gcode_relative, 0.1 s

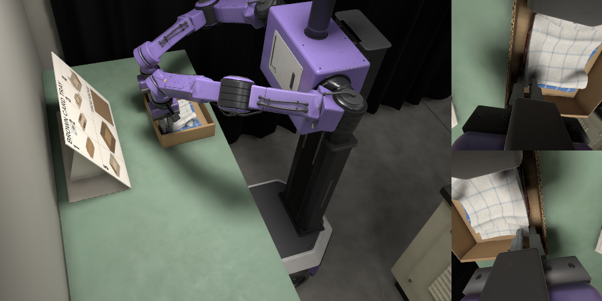R 477 -271 44, -8 4 -100, 100 4 -8, 15. L 470 -138 42, -8 -4 -100, -100 -5 9, 15. Base. Camera 699 940 1185, -26 -60 -75, -94 32 7

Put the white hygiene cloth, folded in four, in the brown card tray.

T1 G91 G1 X0.0 Y-0.1 Z6.1
T2 G91 G1 X-0.2 Y-0.2 Z5.9
